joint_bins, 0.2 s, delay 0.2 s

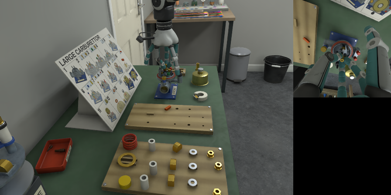R joints 16 41 83 0 57 94, 656 -172 129, -1 0 -100, -34 -94 0, 6, tips 0 -11 147, 89 -29 145, 7 9 147, -6 8 147, -89 -29 145. Torso joints 704. Base. Camera 298 615 492, 44 -74 -51, -88 -47 -7

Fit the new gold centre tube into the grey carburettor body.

128 128 128 128 128 128 0 128 128 128 128 128 128 128 128 128 128 127 127 128 128 128 128 128 128 128
